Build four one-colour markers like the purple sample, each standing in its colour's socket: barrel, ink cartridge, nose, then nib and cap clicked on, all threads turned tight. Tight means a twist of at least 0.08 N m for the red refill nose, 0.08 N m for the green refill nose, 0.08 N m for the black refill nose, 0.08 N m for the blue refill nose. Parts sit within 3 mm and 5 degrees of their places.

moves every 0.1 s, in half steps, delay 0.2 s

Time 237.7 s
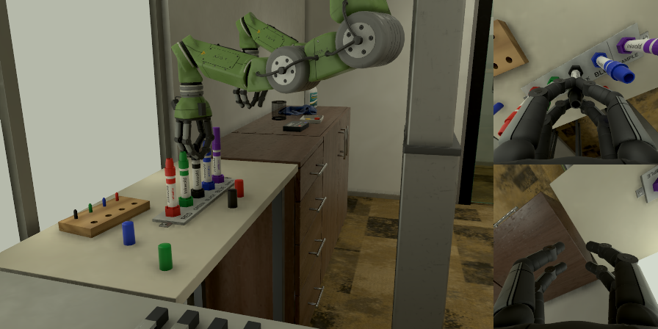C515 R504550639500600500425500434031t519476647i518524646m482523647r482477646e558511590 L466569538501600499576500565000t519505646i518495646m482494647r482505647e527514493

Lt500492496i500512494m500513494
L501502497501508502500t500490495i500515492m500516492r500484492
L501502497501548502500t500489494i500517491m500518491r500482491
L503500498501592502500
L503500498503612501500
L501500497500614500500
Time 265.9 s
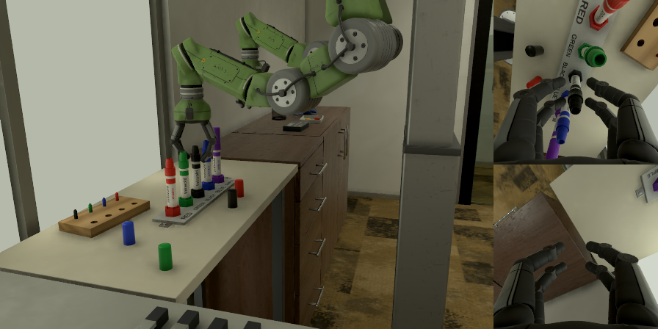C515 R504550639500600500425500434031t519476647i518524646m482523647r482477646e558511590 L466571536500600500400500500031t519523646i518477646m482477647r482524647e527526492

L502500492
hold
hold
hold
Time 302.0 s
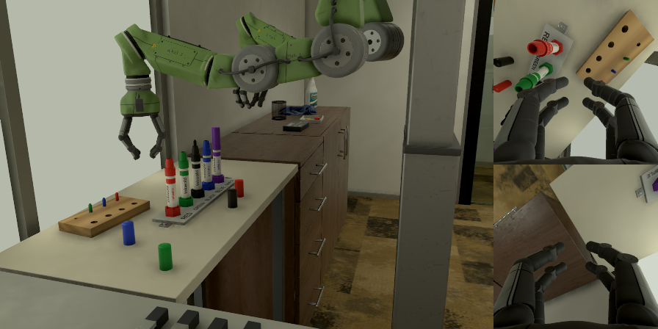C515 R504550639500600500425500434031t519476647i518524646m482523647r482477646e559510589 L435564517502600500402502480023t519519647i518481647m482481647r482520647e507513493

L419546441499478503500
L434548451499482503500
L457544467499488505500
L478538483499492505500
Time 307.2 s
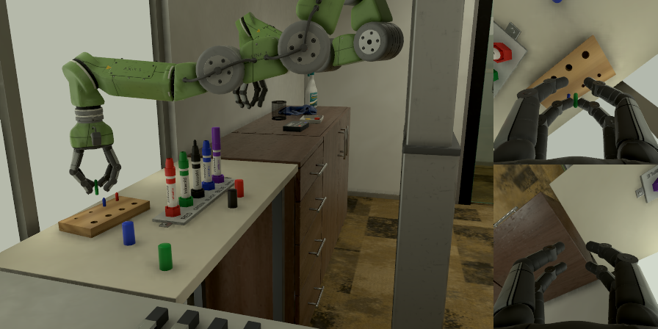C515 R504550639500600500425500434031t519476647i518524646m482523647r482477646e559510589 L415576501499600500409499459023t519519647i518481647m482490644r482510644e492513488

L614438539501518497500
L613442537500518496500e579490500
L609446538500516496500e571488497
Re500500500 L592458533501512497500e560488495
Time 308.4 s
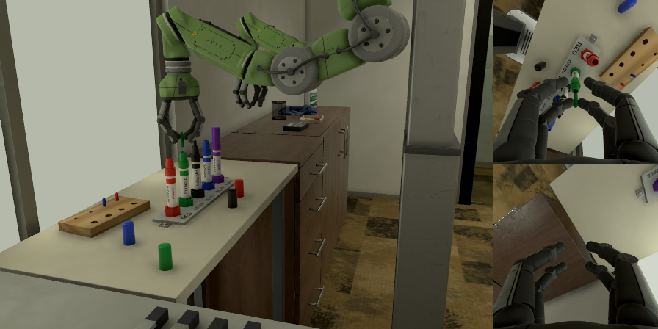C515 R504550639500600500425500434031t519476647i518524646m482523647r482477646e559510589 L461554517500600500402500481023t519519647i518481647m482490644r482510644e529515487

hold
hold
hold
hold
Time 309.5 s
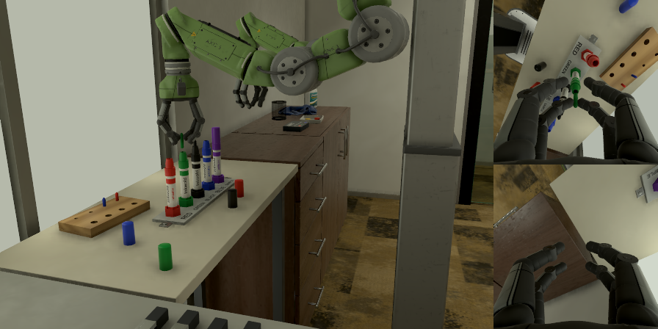C515 R504550639500600500425500434031t519476647i518524646m482523647r482477646e559510589 L461554517500600500402500481023t519519647i518481647m482490644r482510644e528515487

L502518499
L502518499
L502518499
L502514499
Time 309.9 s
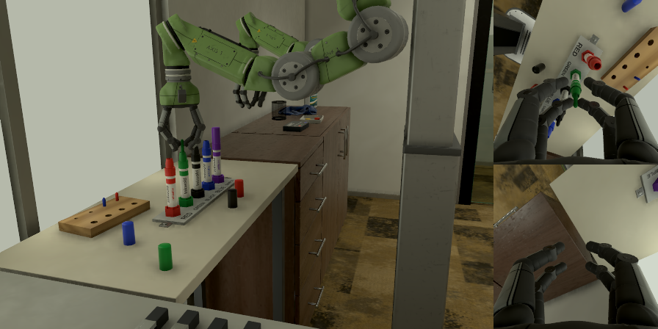C515 R504550639500600500425500434031t519476647i518524646m482523647r482477646e559510589 L462559517500600500402500481023t519519647i518481647m482490644r482510644e529517487

L502508499
L503504498
hold
hold
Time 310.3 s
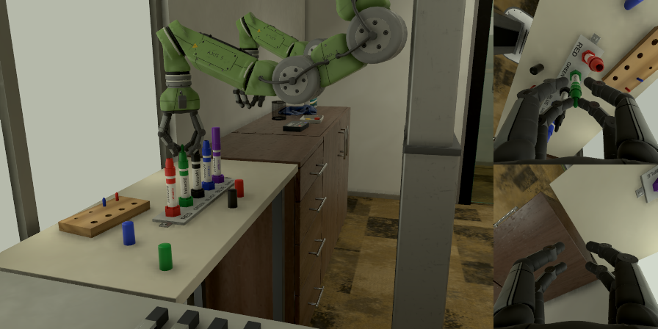C515 R504550639500600500425500434031t519476647i518524646m482523647r482477646e559510589 L462561517500600500402500481023t519519647i518481647m482490644r482510644e529519486

hold
Li500499500m500498500r500502500
hold
Lm500498500r500502500
Lm500498500r500502500
Lm500498500r500503500
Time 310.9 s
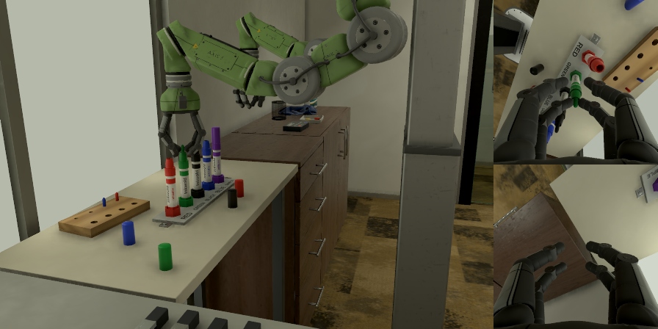C515 R504550639500600500425500434031t519476647i518524646m482523647r482477646e559510589 L462562517500600500402500481023t519519647i518481647m482489645r482512644e530519486

Lm500496501r500504501
Lm500495502r500506502
Lm500495502
Lm500496501
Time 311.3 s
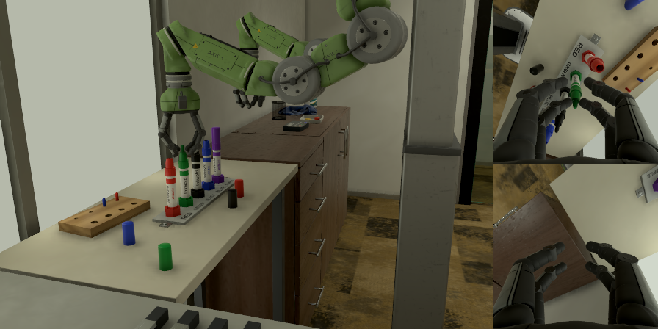C515 R504550639500600500425500434031t519476647i518524646m482523647r482477646e559510589 L462561517500600500402500481023t519519647i518480647m482486645r482515644e530519486

hold
hold
hold
L500510507i500501500
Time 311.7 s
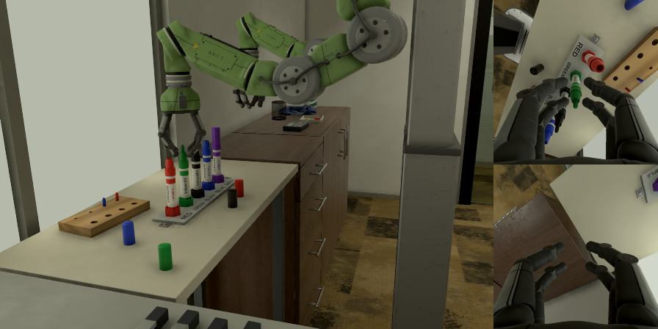C515 R504550639500600500425500434031t519476647i518524646m482523647r482477646e559510589 L462561517500600500402500481023t519519647i518480647m482481646r482519646e530519486

L497520518
L496528521
L495534519
L498552513
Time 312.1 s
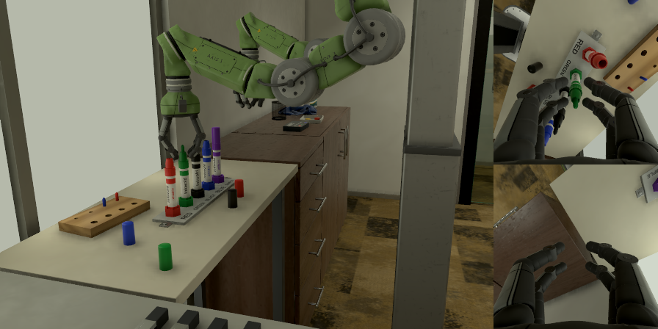C515 R504550639500600500425500434031t519476647i518524646m482523647r482477646e559510589 L461564520500600500402500481023t519519647i518481647m482481646r482519646e529520487

L502566503
L502562496
L502552496
L502540499
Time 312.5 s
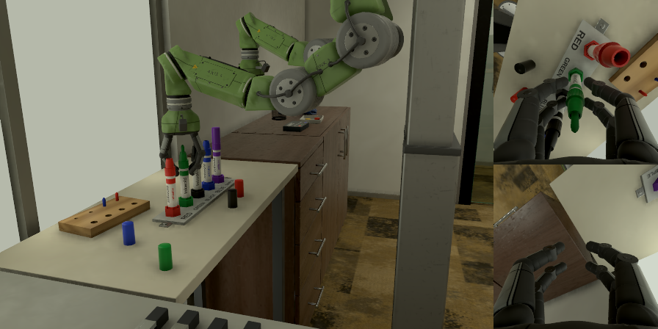C515 R504550639500600500425500434031t519476647i518524646m482523647r482477646e559510589 L461577522501600500402501481023t519519647i518481647m482481646r482519646e528525488

L502530499
L503526498
L505532497
L506534494
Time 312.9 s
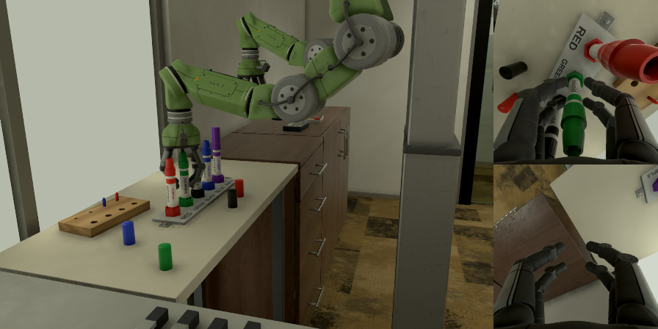C515 R504550639500600500425500434031t519476647i518524646m482523647r482477646e559510589 L460583522499600501402499481023t519519647i518481647m482481646r482519646e529529487

hold
hold
hold
L509520495
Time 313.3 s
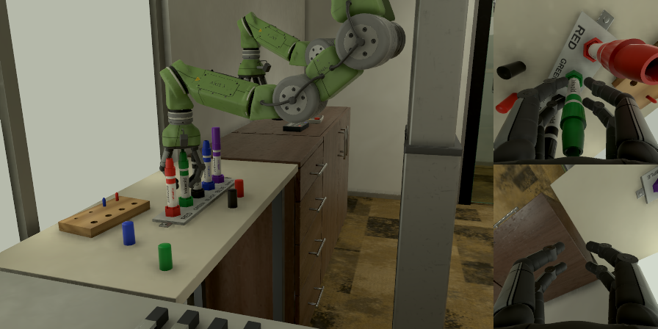C515 R505550639500600500425500434031t519476647i518524646m482523647r482477646e559510589 L460583522498600501402498481023t519519647i518481647m482481646r482519646e529529487

L509502495
L505468497
L502428496
L502400499
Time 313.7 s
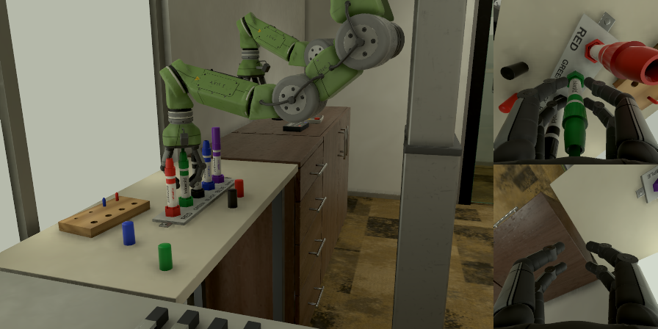C515 R504550639500600500425500434031t519476647i518524646m482523647r482477646e559510589 L461582522500600500402500481023t519519647i518481647m482481646r482519646e529529487

L503394498
L501410497
L493432497
L472458491499498498500
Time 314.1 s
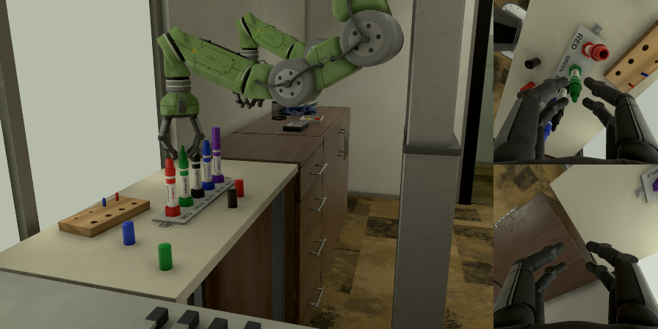C515 R504550639500600500425500434031t519476647i518524646m482523647r482477646e559510589 L460562522499600500402499481023t519519647i518481647m482481646r482519646e528521488

L449482484499494498500
L423508476500490500500
L404526471501486502500
L395536469501484502500
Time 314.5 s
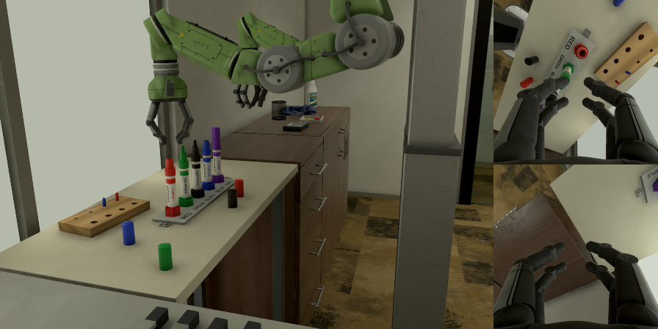C515 R504550639500600500425500434031t519476647i518524646m482523647r482477646e559510589 L452555520501600500402501478023t519519647i518481647m482481646r482519646e521514490

L396544466499484503500
L402554468499484503500
L409562473500484504500
L428566478500486504500
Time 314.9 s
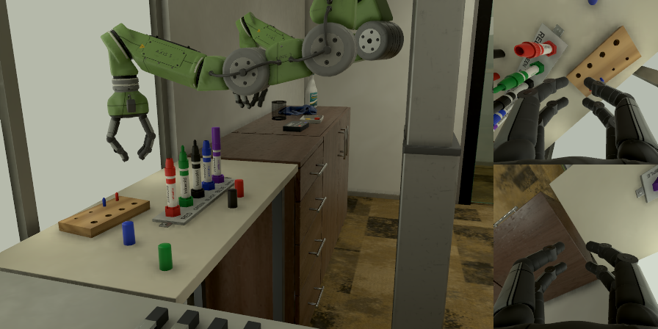C515 R504550639500600500425500434031t519476647i518524646m482523647r482477646e559510589 L429564513502600500406502467023t519519647i518481647m482481646r482519646e504515492

L450566483500488504500
L473554490500492504500
L490540494
L499526498499498503500
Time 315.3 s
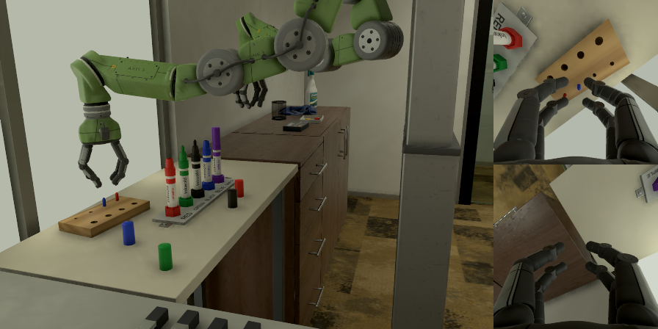C515 R504550639500600500425500434031t519476647i518524646m482523647r482477646e559510589 L415579509502600500410502457023t519519647i518481647m482481646r482519646e490515492

L500514500
hold
hold
hold
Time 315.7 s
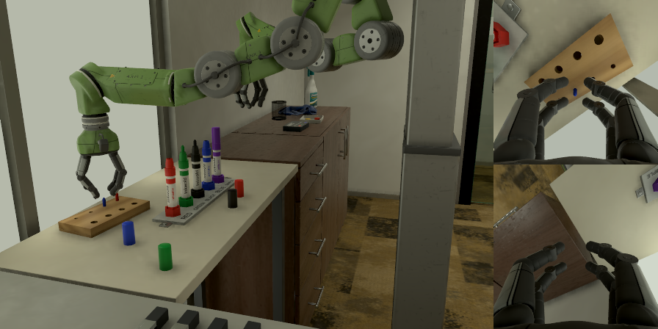C515 R504550639500600500425500434031t519476647i518524646m482523647r482477646e559510589 L413583508501600500410501456023t519519647i518481647m482481646r482519646e489516492

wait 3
L503514501
L504526502
L503530501
L500526500
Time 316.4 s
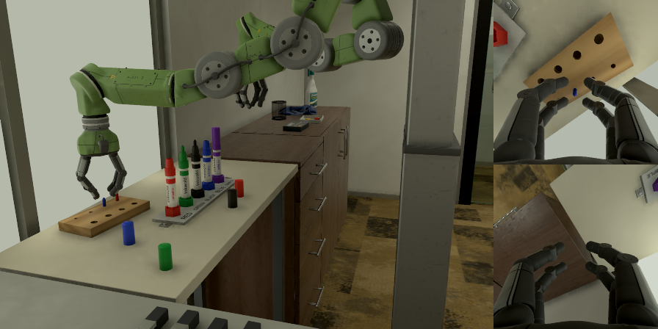C515 R504550639500600500425500434031t519476647i518524646m482523647r482477646e559510589 L413585509500600500410500456023t519519647i518481647m482481646r482519646e489516492

L502518499
L503510498
hold
hold
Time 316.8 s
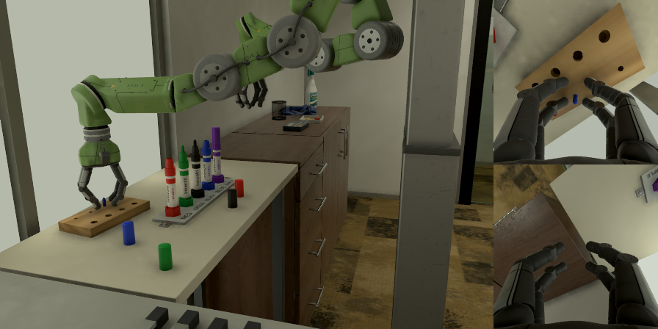C515 R504550639500600500425500434031t519476647i518524646m482523647r482477646e559510589 L413591509501600500410500456023t519519647i518481647m482481646r482519646e488517492

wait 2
Lm500502501r500498501
Lm500506498r500494498
Lm500506498r500494498
Lm500506498r500494498
Lm500506498r500494498
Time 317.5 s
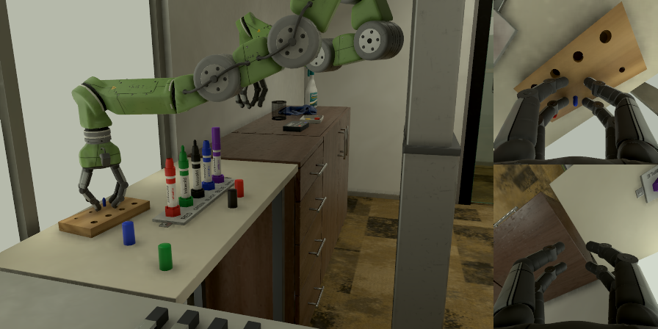C515 R504550639500600500425500434031t519476647i518524646m482523647r482477646e559510589 L414591509500600500410500456023t519519647i518481647m482483647r482517646e488518492

Lm500506498r500494498
Lm500506498r500494498
Lm500506498r500495498
Lr500495498
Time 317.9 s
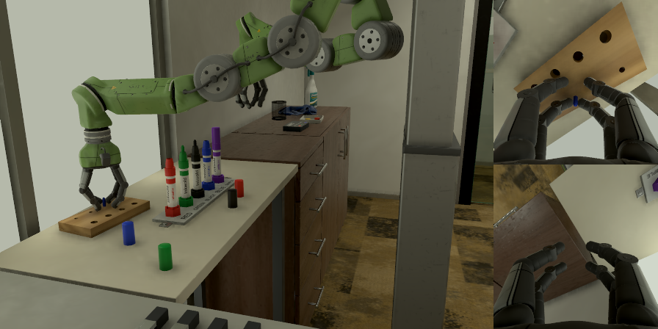C515 R504550639500600500425500434031t519476647i518524646m482523647r482477646e559510589 L414591509500600500410500456023t519519647i518481647m482489644r482511644e488518492

hold
hold
L502486499
L502472499
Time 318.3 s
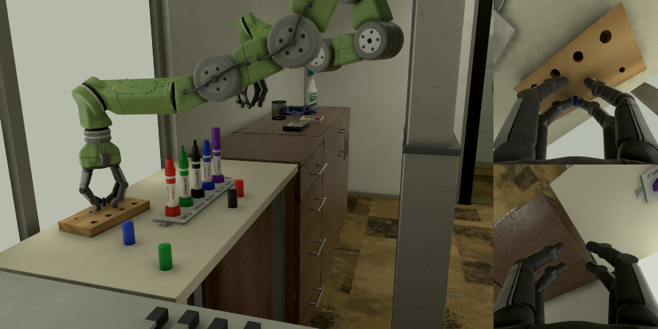C515 R504550639500600500425500434031t519476647i518524646m482523647r482477646e559510589 L414591509500600500410500456022t519519647i518481647m482490644r482510644e488518492

L502460499
L505452501
L521448511500502500500
L539448526500504500500
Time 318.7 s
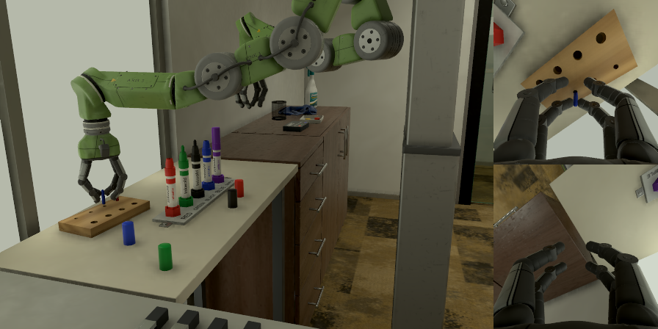C515 R504550639500600500425500434031t519476647i518524646m482523647r482477646e559510589 L413585509500600500410500456022t519519647i518481647m482490644r482510644e489517492

L562444542500508500500
L578442553499510498500
L590444561499512498500
L592444564501514497500
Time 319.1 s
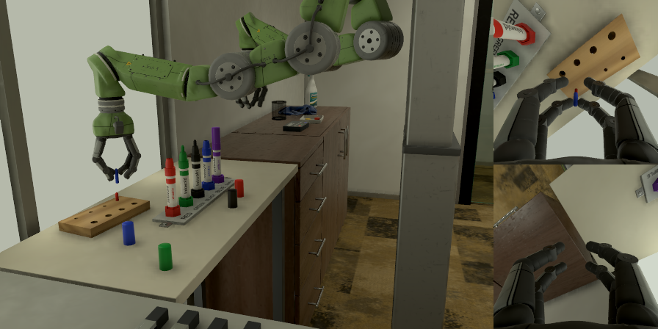C515 R504550639500600500425500434031t519476647i518524646m482523647r482477646e559510589 L424573516499600500408499460022t519519647i518481647m482490644r482510644e496517493

L592448564501514497500
L593450563501512497500
L595452565501512497500
L595454565501514497500
